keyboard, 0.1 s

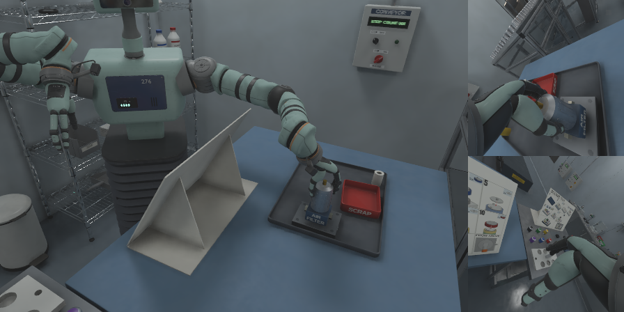R -372 320 633, 0 100 0, 19 0 -98, 81, tips 13 -10 103, 18 89 104, 3 89 105. L 250 492 668, 0 100 0, -94 0 -34, 48, tips 14 -8 105, 21 -69 105, 6 -69 105. Base. Camera 1454, 1 50 86, 100 -2 0

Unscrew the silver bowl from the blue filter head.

L> z11 thumb -1 0 0 index -1 0 0
